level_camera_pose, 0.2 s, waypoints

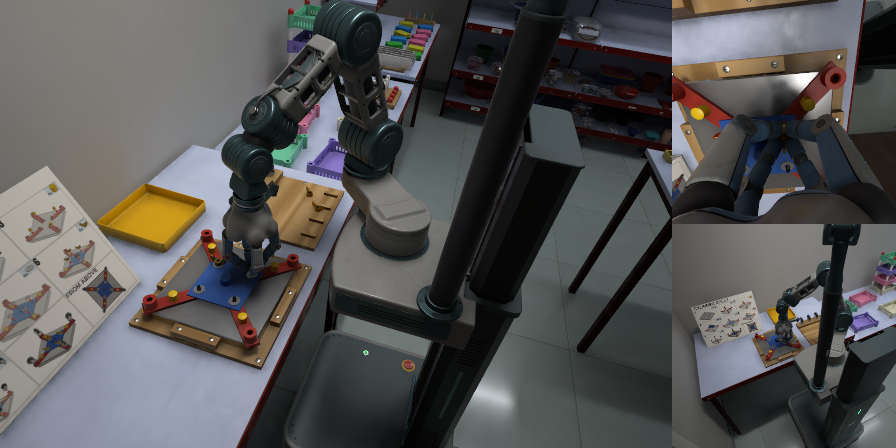R -123 686 683, 0 100 0, 39 0 -92, 12, tips 0 -15 157, 16 0 157, 0 15 157, -15 0 157. Base. Camera 754, 6 63 77, 100 -9 0
R469672421500600500539500408012t500500500i500500500m500500500r500500500 B500500500

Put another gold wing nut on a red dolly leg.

R469673421500600500539500408000t500507497i489500494m500488494r512500494
